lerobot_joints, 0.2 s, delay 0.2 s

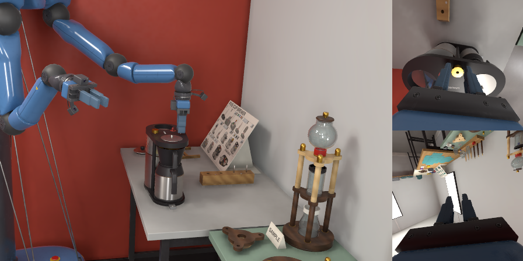R joints 30 -1 138 0 -59 0, 509 -463 469, 85 -49 -21, 50 87 0, 23. L joints -19 55 43 0 -97 -146, 686 11 276, 1 0 -100, 27 -96 0, 34. Torso joints 767. Base. Camera 937 -1744 781, -10 96 -28, 99 13 7
{"right_j1.pos": 30.2, "right_j2.pos": -0.7, "right_j3.pos": 137.6, "right_j4.pos": 0.4, "right_j5.pos": -58.8, "right_j6.pos": -0.3, "right_grip.pos": 25, "left_j1.pos": -18.7, "left_j2.pos": 55.1, "left_j3.pos": 42.5, "left_j4.pos": -0.2, "left_j5.pos": -97.3, "left_j6.pos": -145.5, "left_grip.pos": 36, "t1.pos": 767.5, "forward.pos": 0.0, "left.pos": 0.0, "turn_left.pos": 0.0}

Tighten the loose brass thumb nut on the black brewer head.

{"right_j1.pos": 30.2, "right_j2.pos": -0.7, "right_j3.pos": 137.6, "right_j4.pos": 0.3, "right_j5.pos": -58.8, "right_j6.pos": -0.3, "right_grip.pos": 25, "left_j1.pos": -18.8, "left_j2.pos": 55.4, "left_j3.pos": 41.8, "left_j4.pos": -0.3, "left_j5.pos": -97.2, "left_j6.pos": -95.0, "left_grip.pos": 36, "t1.pos": 767.5, "forward.pos": 0.1, "left.pos": 0.0, "turn_left.pos": 0.0}
